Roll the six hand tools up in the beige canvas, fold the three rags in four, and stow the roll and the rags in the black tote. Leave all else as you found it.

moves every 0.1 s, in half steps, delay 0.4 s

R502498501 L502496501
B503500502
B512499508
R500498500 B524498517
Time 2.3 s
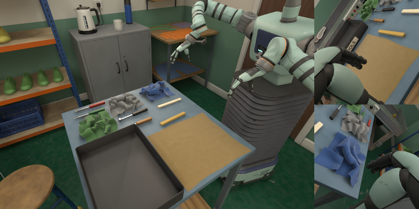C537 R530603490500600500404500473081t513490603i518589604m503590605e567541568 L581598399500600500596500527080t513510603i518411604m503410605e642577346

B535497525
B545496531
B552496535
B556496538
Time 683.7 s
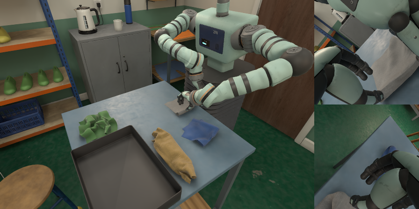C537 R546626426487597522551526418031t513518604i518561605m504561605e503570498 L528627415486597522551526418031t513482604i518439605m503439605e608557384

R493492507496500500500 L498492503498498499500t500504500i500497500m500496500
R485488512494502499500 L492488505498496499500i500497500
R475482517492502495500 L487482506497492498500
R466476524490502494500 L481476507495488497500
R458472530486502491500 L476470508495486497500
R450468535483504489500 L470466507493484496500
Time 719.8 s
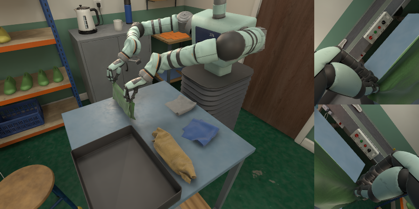C537 R438612450479597487422476443000t514532605i518542605m506541605e465572544 L465612406480597487586524545000t513469605i519460605m506459605e555545388

R515510509496500507500 L515510509496500507500
R515510509496500507500 L515510509496500507500
R515510509496500507500 L516510508496500507500
R515512509496500507500 L516512508496500507500
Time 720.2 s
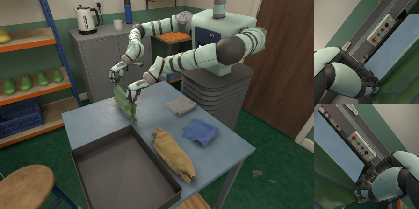C537 R440615451474595484423470444000t514532605i518542605m506541605e465575546 L467615408474595484584530544000t513469605i519460605m506459605e555548387

R515512509496500507500 L516510508496500507500
R515510509496500507500 L516510508496500507500
R515510509497500508500 L515510509496500507500
R515510509496500507500 L514510508496500507500e496514502
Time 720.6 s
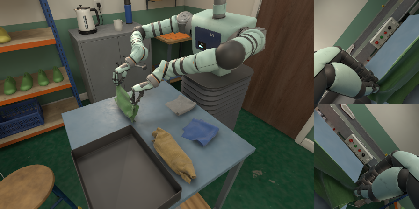C537 R443618453470593481425464445000t514532605i518542605m506541605e466579549 L470618409469593481583536543000t513469605i519460605m506459605e556552386

R515510509496500507500 L516512508496500507500e496512502
R515510509496500507500 L515510509496500507500e497516501
R515510509496500507500 L515510509497500505500
R515510509496500507500e504510505 L516510508497500505500
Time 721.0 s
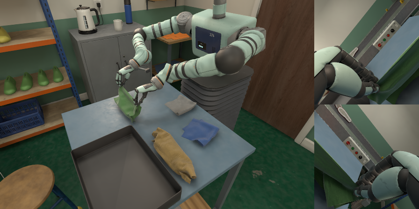C537 R446621455465591478427459446000t514532605i518542605m506541605e467583551 L473621411465591478581542542000t513469605i519460605m506459605e556556385

R515510509496500507500 L516510508496500507500
R515510509497500505500 L515510509496500507500
R515510509497500505500 L515510509496498507500
R515510509496500507500 L516510508496498507500
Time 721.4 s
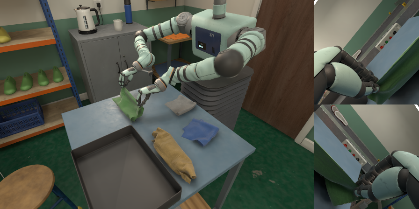C537 R449624457460588475429453448000t514532605i518542605m506541605e469587553 L476624413460589476579546541000t513469605i519460605m506459605e556559385

R515510509496500507500 L516510508496500507500
R515508509496500507500 L515510509494500506500
R515510509496500507500 L517510511495500504500
R515510509497500505500 L517510511497500505500
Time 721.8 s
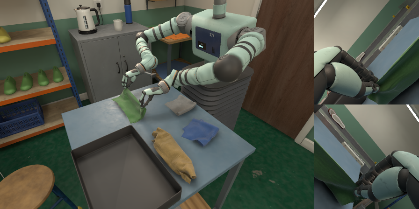C537 R452627459456586473431448449000t514532605i518542605m506540605e470589555 L479626415456586473576552540000t513470605i519460605m506459605e556563385

R515510509499500506500 L516508508499500506500
R515508509497500505500 L515508507497500505500e498514503
R515508509497500505500 L514508508497500505500e497514505
R514508508497500505500 L514508508497500505500
